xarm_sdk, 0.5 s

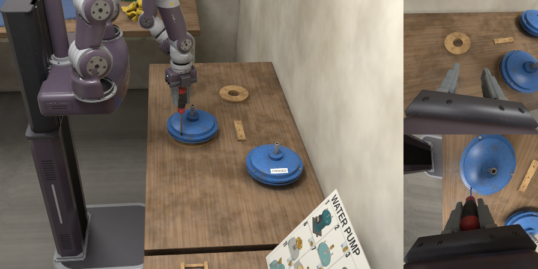R 324 -69 196, -1 0 -100, 94 34 -1, 31. L 367 250 170, 68 -25 -69, -34 -94 0, 48. Base. Camera 261 -1403 1080, 8 79 -61, 100 -9 2
right.set_servo_cartesian([324.3, -69.4, 196.2, -179.6, 0.1, 109.8])
right.set_gripper_position(279)
left.set_servo_cartesian([367.2, 250.2, 170.1, -179.7, -46.2, -20.4])
left.set_gripper_position(437)
base.move(0.0, 0.0, 0.0)

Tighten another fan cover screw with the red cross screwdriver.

right.set_servo_cartesian([328.6, -71.0, 194.5, -180.0, 0.6, 44.0])
right.set_gripper_position(13)
left.set_servo_cartesian([367.4, 250.2, 170.1, -179.7, -46.1, -20.3])
